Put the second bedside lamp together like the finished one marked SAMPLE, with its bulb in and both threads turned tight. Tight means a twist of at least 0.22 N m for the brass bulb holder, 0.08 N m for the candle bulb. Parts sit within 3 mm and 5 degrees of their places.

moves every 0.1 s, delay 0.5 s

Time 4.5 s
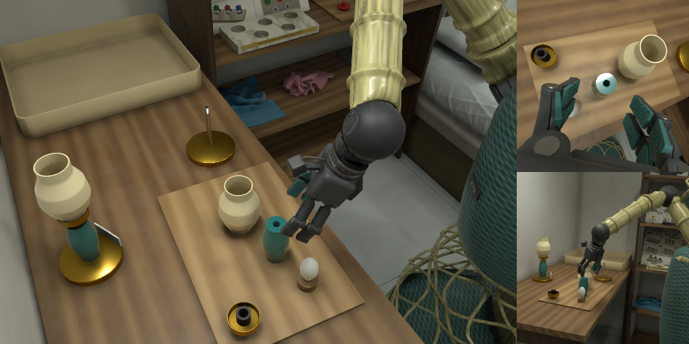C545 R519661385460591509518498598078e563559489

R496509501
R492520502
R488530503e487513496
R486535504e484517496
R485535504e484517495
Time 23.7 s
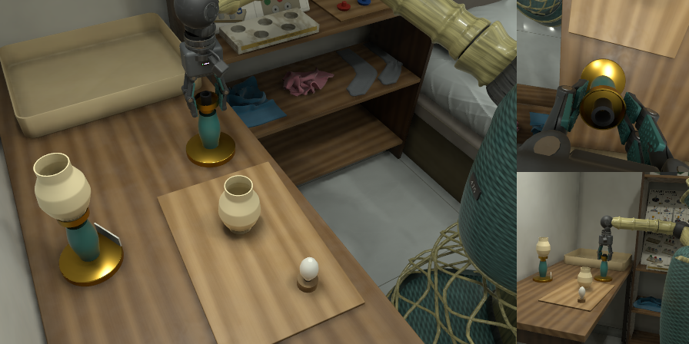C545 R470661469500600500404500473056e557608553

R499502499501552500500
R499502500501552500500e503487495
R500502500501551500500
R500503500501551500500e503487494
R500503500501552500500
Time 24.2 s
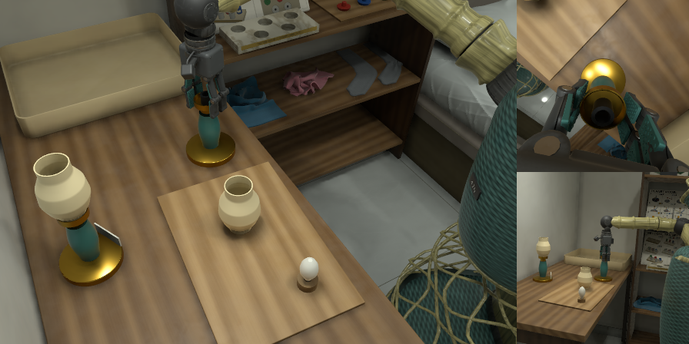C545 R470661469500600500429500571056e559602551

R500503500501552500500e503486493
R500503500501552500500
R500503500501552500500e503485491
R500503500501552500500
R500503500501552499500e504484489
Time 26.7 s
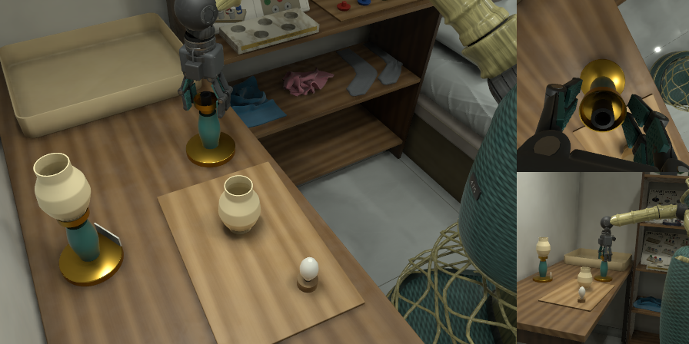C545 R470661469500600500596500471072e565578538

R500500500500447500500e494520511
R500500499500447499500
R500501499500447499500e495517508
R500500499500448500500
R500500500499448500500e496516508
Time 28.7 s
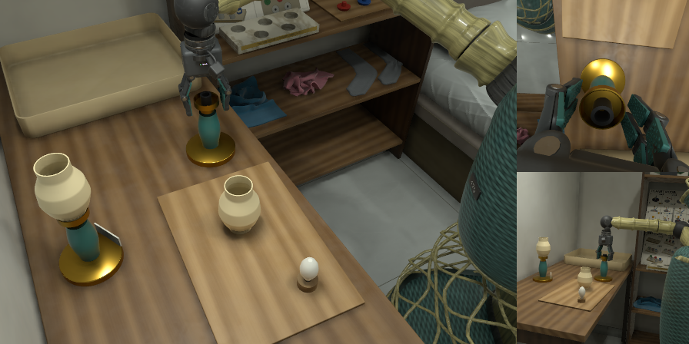C545 R471661469500600500410500457072e556609553

R500500500500455500500e498510502
R500500499500468500500
R501500499500482500500
R500500499500493500500
hold
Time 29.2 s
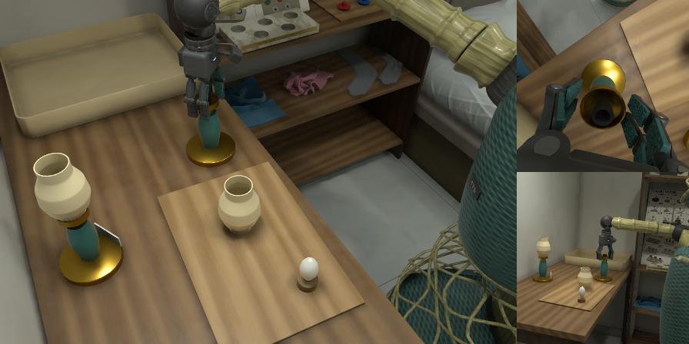C545 R470661469500600500486500401072e555614554

hold
R500500500500500500460
R501499499500500500460
R501499499500500500460
R500500500500500500460
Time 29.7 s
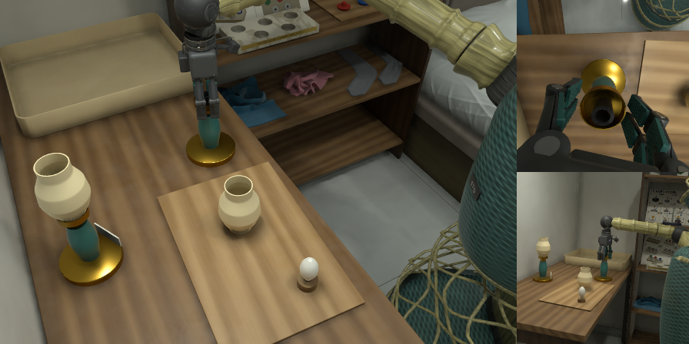C545 R470661469500600500518500402072e554616554

R500500500500500500490
R500500500500500500490
R500500500500505500490
R500501500500512500500
R500502500500525500500e500499500
R500502500500540500500
R500502500500549500500e502493499
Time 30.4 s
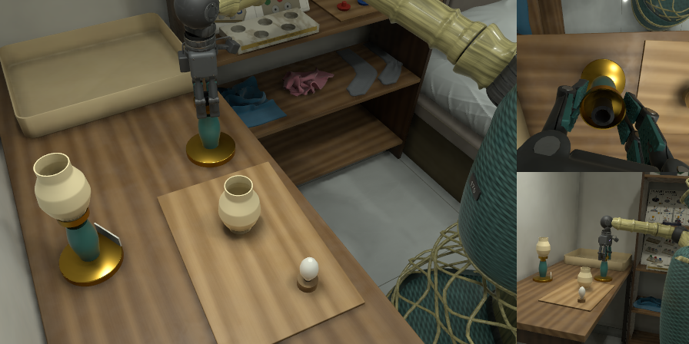C545 R470661469500600500518500402055e554616554

R500502500500552500500
R500502500500553500500e502493499
R500502500501554500500
R500502500501553500500e503490498
R500502500501553500500e503491498
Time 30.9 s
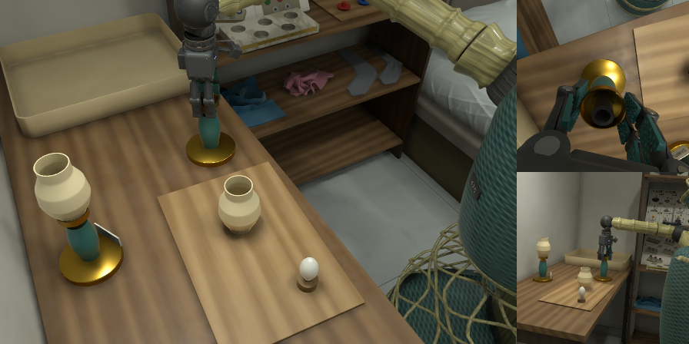C545 R470661469500600500482500402055e555614554

R500502500501553500500
R500502500501553500500e503489497
R500502500501553500500
R500502500501553500500e503489497
R500502499501553500500
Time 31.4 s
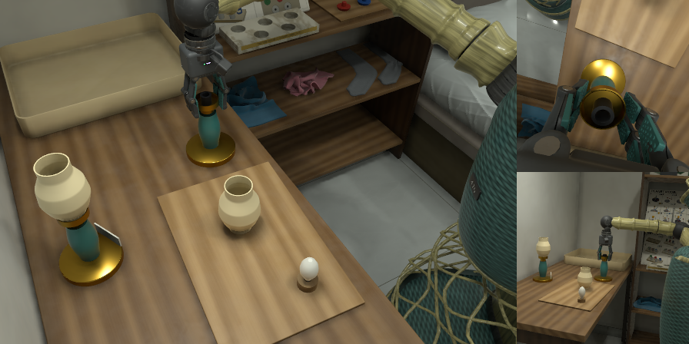C545 R470661469500600499405500470055e557608553

R500502499501553500500e503487495
R500502499501552500500e503488495
R500502500501552500500e503488495
R500502500501553500500
R500502500501553500500e503485493
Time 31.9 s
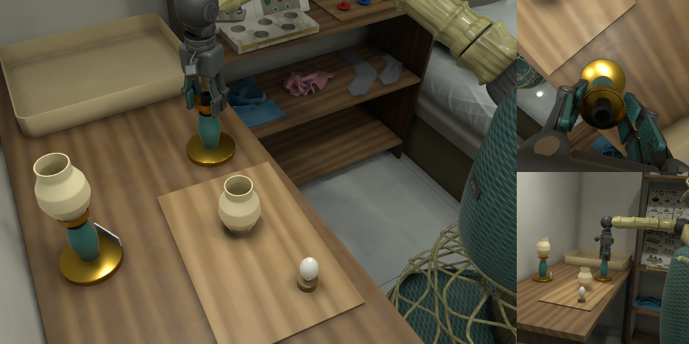C545 R470661469500600499423500564055e559602551

R500501499501553499500
R500501499501552499500e503485491
R500501499501552500500
R500501499501553500500e504484490
R500501499501553500500
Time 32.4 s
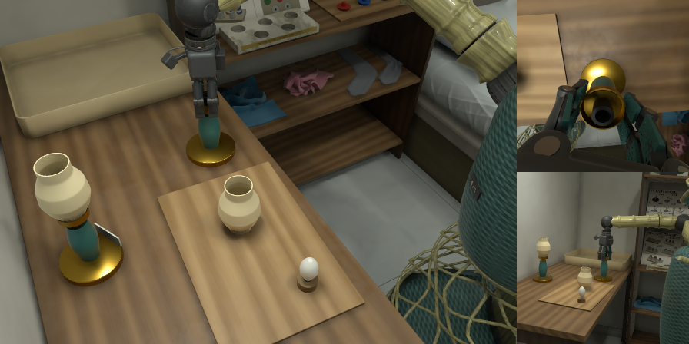C545 R470661469499600499511501599055e561595548

R500501499501553499500e504483488
R500501499501554499500e504483487
R500501499501548499500
R500501499501534499500e502488490
R500501499501520499500
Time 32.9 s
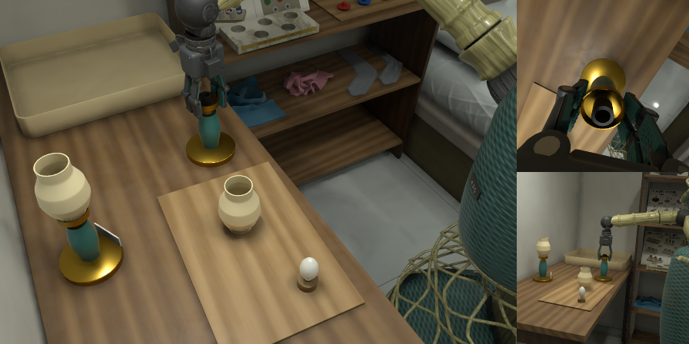C545 R470661469499600499584501554055e563588545

hold
R500501499500502499500
hold
hold
R500501499500499499517
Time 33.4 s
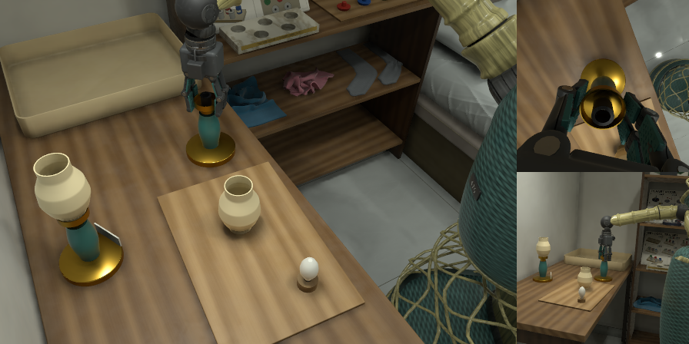C545 R470661469499600500594501467055e565578539

hold
hold
hold
R501499500500496500500
R500499501500489500500
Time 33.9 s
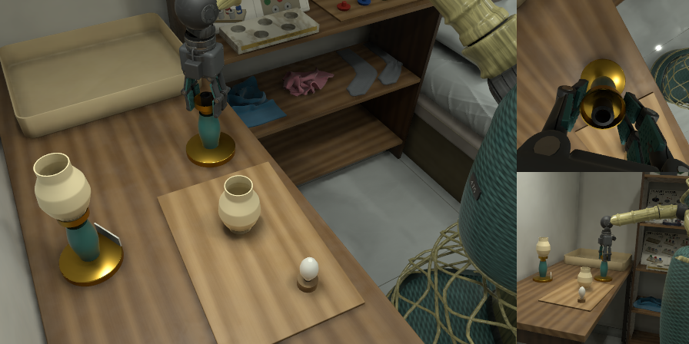C545 R470661469499600500593501463055e565578538

R500499501500476500500e498509508
R500499500500460500500
R500500500500449500500e495519513
R500500499499445500500
R500501500499445499500e494520512
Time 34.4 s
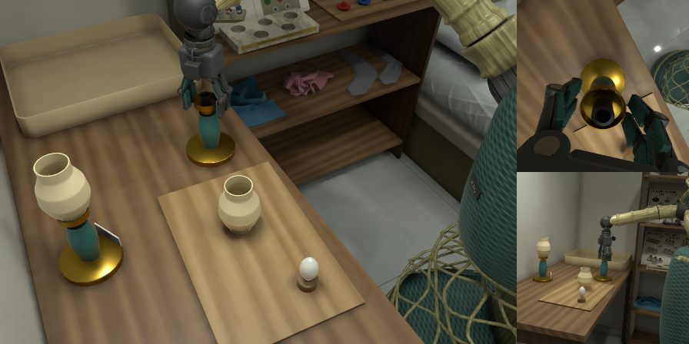C545 R470661468500600500594500465072e565578538

R500499500500446500500e494519510
R500500499500447500500
R501500499500448500500e495516507
R500499499500448500500
R500501500500447500500e495516507
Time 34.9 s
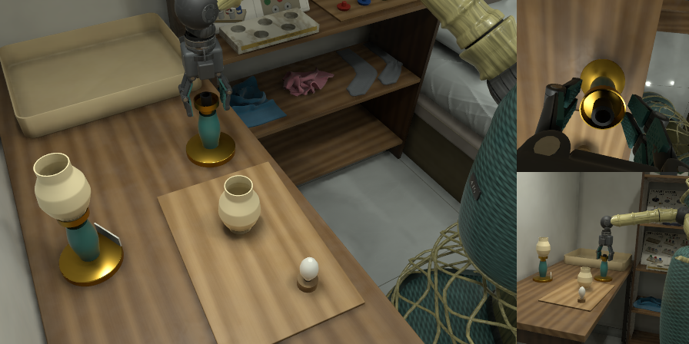C545 R470661469500600500588500548072e563588545

R500500499500447500500
R500500500500448500500e495515505
R500499500500448499500
R500501500500447499500e496515505
R500500499500447500500
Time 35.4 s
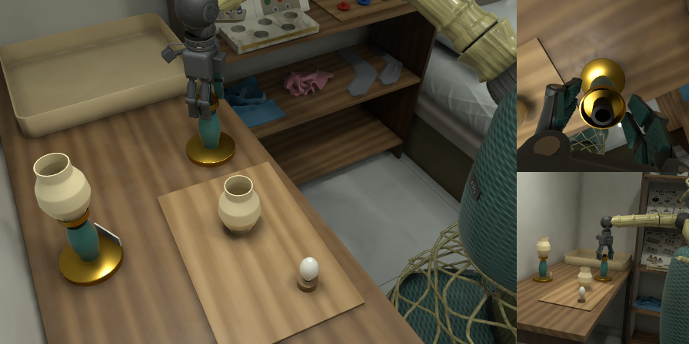C545 R470661469500600500508500600072e560596549

R501500499500448500500e497513504
R500499499500448500500
R500501499500447500500e497513504
R500500500500447500500
R501500500500448500500e497512503
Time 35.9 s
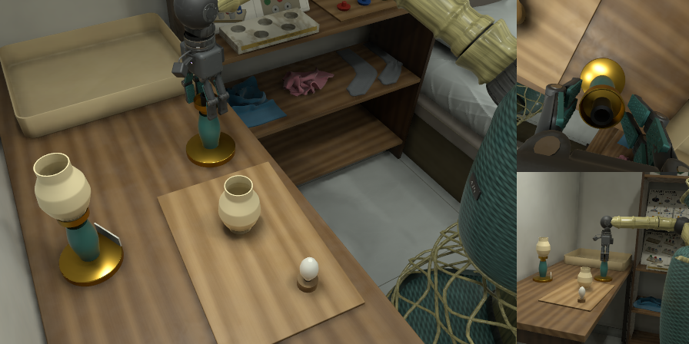C545 R470661469500600500421500561072e558603551

R501500500500448499500
R500500499500447499500e496512502
R499499499500447500500
R500500500500448500500e497511502
R500500500500448500500
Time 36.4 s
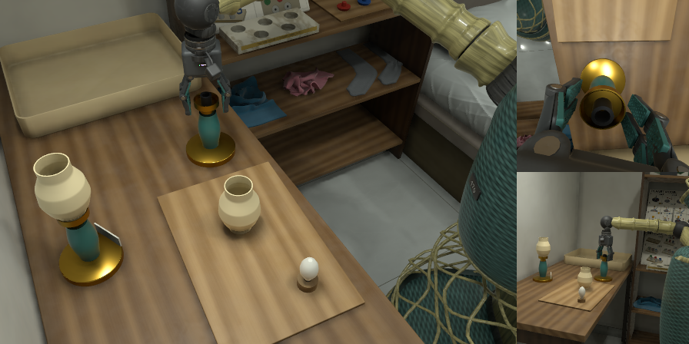C545 R470661469500600500405500468072e556610553

R500501500500454499500e497511501
R500499499500467500500
R501500499500480500500
hold
hold
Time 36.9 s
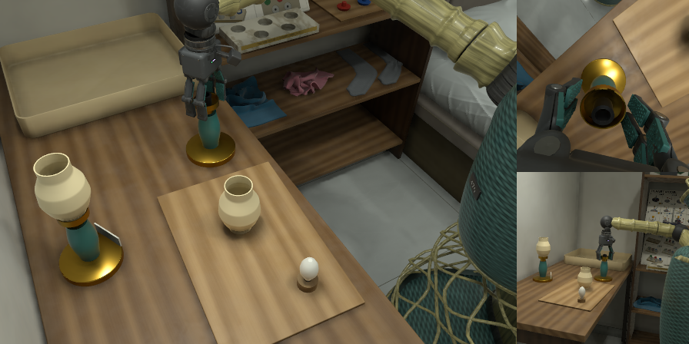C545 R471661469500600500474500403072e555615554

R499500499500500500500
R500500500500500500460
R500500500500500500460
R500499500500500500460
R500499500500500500490
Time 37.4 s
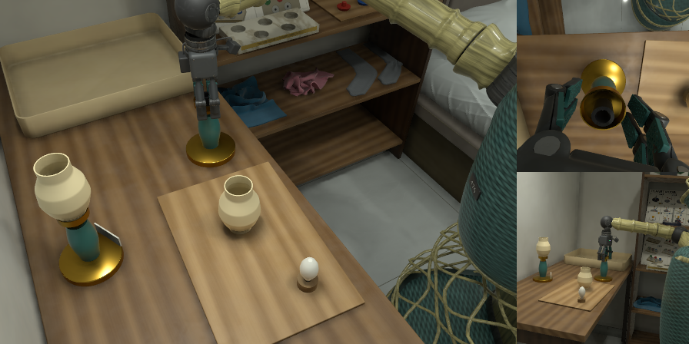C545 R471661469500600500518500402072e554617554

R500500500500504500490
R500501500500512500490
R500501500500523500500e501498500
R500501500500538500500
R500501500500549500500e503492500
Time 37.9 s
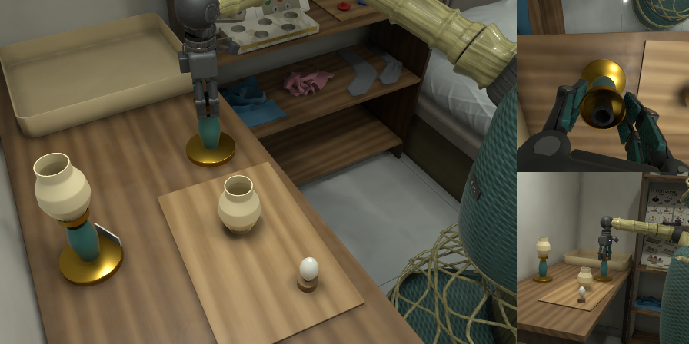C545 R471661469500600500518500402055e554617554

R500501500500553500500e502492499
R500501500500553501500e502493499
R500501500500552501500
R500501500500553500500e503491499
R500501500500553500500
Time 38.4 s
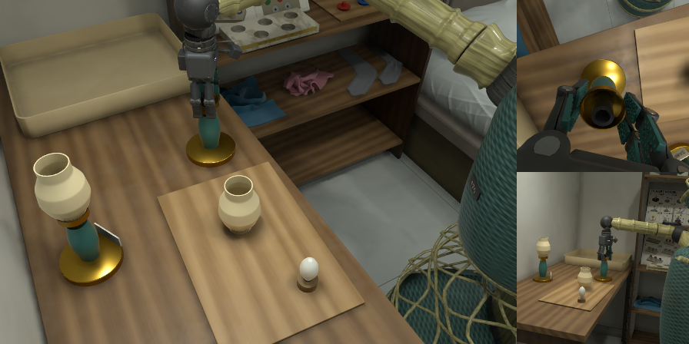C545 R471661469500600500484500401055e555615554

R500501500501553501500e503490498
R500501500501552500500
R501501500500552500500e504489498
R501501500501553501500e504489498
R501501500501553500500
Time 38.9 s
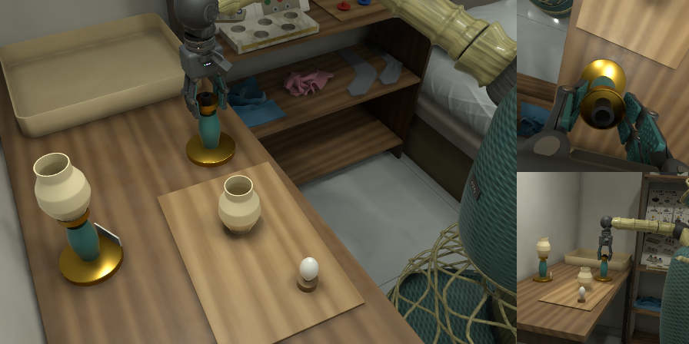C545 R470661469500600500405500469055e556609553

R501501500501553500500e504487496
R501501500501552500500
R501501500501552500500e504486495
R501501500501553500500e503487495
R501501500501553500500
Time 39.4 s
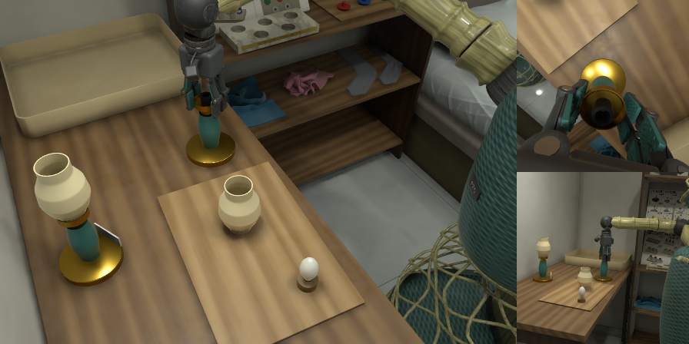C545 R470661469500600499422501562055e558603551

R501500500501553500500e504484492
R501500500501553500500e503486492
R501500500501552499500
R501500500501552499500e503483490
R501500500501553499500
